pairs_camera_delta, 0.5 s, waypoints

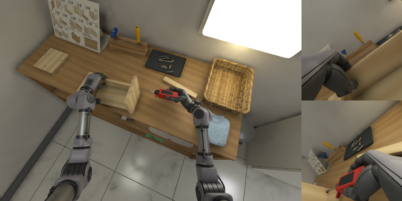R 100 -38 748, -97 -14 21, 25 -73 64, 36, tips 13 20 124, 23 70 125, 5 72 126, -13 74 121, -32 65 110. L -286 -117 810, 15 -11 98, -22 97 14, 11, tips 15 -36 123, 22 -63 125, 5 -61 127, -12 -64 122, -30 -56 109. Base. Head 0 66. Camera 1528, 0 -41 -91

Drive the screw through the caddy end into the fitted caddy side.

R: position x=-1 y=-1 z=+1 rotation rx=-5.0 ry=-1.3 rz=+0.7 grip=-15 thumb thumb_x=+17 thumb_y=+49 thumb_z=-24 index index_x=-2 index_y=-25 index_z=-9 middle middle_x=-1 middle_y=-17 middle_z=-6 ring ring_x=-1 ring_y=-7 ring_z=-2 little little_x=+0 little_y=+0 little_z=+0 | L: position x=+2 y=-2 z=-1 rotation rx=+3.2 ry=+0.5 rz=-0.4 grip=-11 thumb thumb_x=+8 thumb_y=-38 thumb_z=-19 index index_x=-2 index_y=+29 index_z=-13 middle middle_x=+0 middle_y=+21 middle_z=-13 ring ring_x=+1 ring_y=+11 ring_z=-5 little little_x=+0 little_y=+0 little_z=+0 | base forward=+0 left=+0 turn_left=+0.0
